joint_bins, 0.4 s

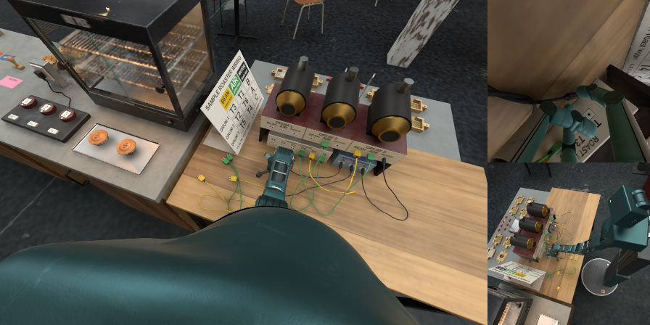R joints -2 25 52 2 -71 -14, 617 42 12, 70 19 -69, 67 18 72, 34, tips 0 29 106, 20 12 152, -21 12 153. Torso joints 835. Base. Head 19 60. Camera 93 22 852, 47 16 -87, 33 -94 0

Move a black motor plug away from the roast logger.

128 130 122 128 132 127 59 128 128 128 128 128 128 128 128 128 128 128 128 128 128 128
